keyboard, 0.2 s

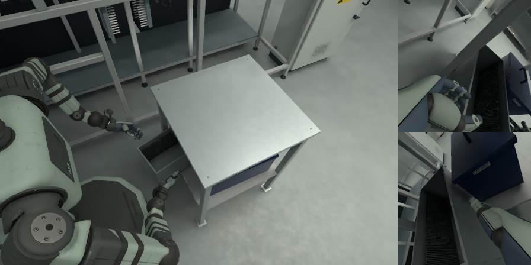R -128 991 444, -41 13 90, 75 62 25, 25, tips 46 87 63, 22 120 81, 4 129 86, -14 122 82. L -257 954 597, 77 17 -62, -43 -58 -69, 30, tips 13 -18 105, 17 -61 106, 3 -61 105, -11 -61 102. Camera 1172, 3 84 55, 100 -3 0

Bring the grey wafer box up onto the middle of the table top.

L> f1 w2 k2 q1 x1
